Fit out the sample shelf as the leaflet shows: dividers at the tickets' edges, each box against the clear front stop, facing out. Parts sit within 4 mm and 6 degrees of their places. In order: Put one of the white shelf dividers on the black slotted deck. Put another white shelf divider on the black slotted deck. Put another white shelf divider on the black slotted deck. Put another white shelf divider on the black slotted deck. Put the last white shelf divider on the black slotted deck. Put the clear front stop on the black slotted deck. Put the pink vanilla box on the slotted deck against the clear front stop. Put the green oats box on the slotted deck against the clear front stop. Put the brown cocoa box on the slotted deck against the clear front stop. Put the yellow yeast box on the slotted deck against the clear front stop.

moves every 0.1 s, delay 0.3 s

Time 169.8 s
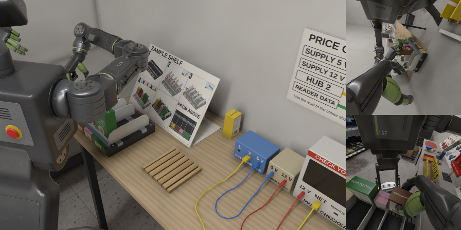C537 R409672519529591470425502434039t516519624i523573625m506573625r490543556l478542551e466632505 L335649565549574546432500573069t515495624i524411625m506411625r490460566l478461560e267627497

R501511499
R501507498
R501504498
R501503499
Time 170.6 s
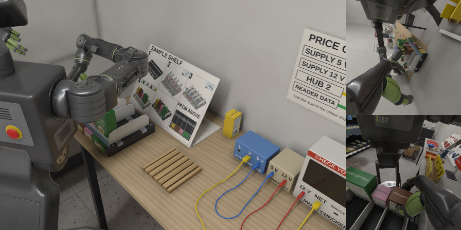C537 R409683519529591470426501433039t516519624i523573625m507573625r490543556l478542551e466636504 L335649565549574546432500573069t515495624i524411625m506411625r490460566l478461560e267628497

Rt499510499i499495500m500496499
R500500499t500501500i499500500m499500500
R500499499t500498500i499502500m500502500
R501498499t500496500i500504500m500504500
R501495498t500490500i500511500m500511500r500499502l500499501
R501490498t499489500i500511500m500511500r500500504l501497503
R502482498t499493500i500508500r500499504l501498505
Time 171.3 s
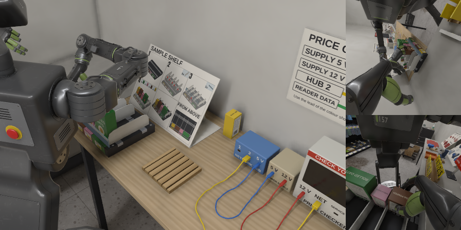C537 R409683519529591470426501433043t516517625i524575625m507575625r490543556l478542551e466636505 L335649565549574545432500573069t515495624i524411625m506411625r490460566l478461560e268628497

R504475498501501500500r500498506
R512475495503504500500r500498505l500500502e515485496
R523477492505507500500r500499504l500500502e528484490
R534483490508511500500e543487480
